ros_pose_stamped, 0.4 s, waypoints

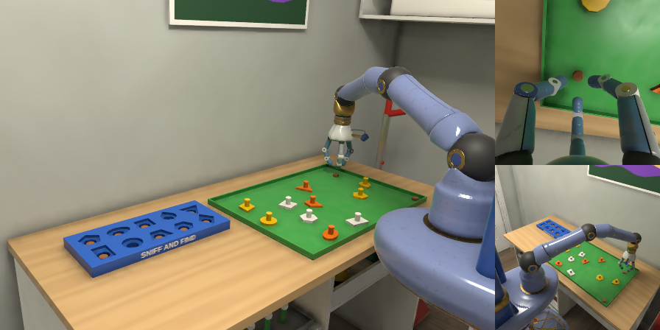R 616 -298 60, 0 0 -100, 28 96 0, 36, tips 0 -26 147, 23 13 147, -22 13 147. Base. Camera -253 998 553, 68 -66 -32, -68 -73 5
pose: {position: {x: 0.6165, y: -0.2984, z: 0.0602}, orientation: {x: 0.143, y: 0.990, z: 0.000, w: 0.000}}
gripper: {position: 0.0359}
thumb: {thumb_x: 0.0000, thumb_y: -0.0260, thumb_z: 0.1468}
index: {index_x: 0.0226, index_y: 0.0132, index_z: 0.1468}
middle: {middle_x: -0.0221, middle_y: 0.0128, middle_z: 0.1468}
base: {forward: 0.0000, left: 0.0000, turn_left: 0.000}

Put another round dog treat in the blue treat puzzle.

pose: {position: {x: 0.6152, y: -0.2979, z: 0.0201}, orientation: {x: 0.143, y: 0.990, z: -0.006, w: -0.002}}
gripper: {position: 0.0360}
index: {index_x: 0.0225, index_y: 0.0132, index_z: 0.1467}
middle: {middle_x: -0.0220, middle_y: 0.0126, middle_z: 0.1467}
base: {forward: 0.0000, left: -0.0002, turn_left: 0.000}
